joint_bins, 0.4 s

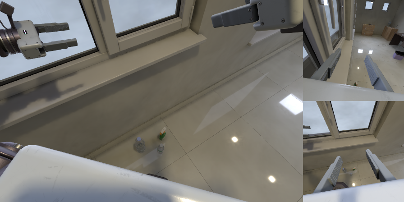R joints 138 42 -80 140 -71 1 -27, 446 -65 1412, 69 44 -58, 65 -72 23, 68. L joints -8 63 42 113 -58 23 -120, 488 376 1273, 72 -66 -20, -69 -70 -17, 68. Torso joints 855. Camera 121 18 1553, 53 13 -84, 23 -97 0

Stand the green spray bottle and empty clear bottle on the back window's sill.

114 115 97 127 136 102 131 167 165 138 43 154 146 62 169 167 128
